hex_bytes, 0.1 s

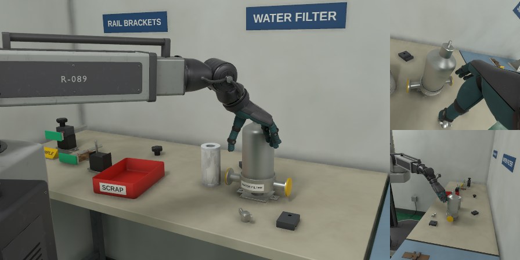R 138 302 982, -5 98 20, 94 -2 35, 93, tips 15 -9 122, 21 102 120, 4 103 123, -13 104 120, -28 100 99. Camera 1286, -1 26 97, 100 3 0

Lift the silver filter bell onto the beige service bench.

8968647D97F18C5868000800800800800800800800800800800800800800800800
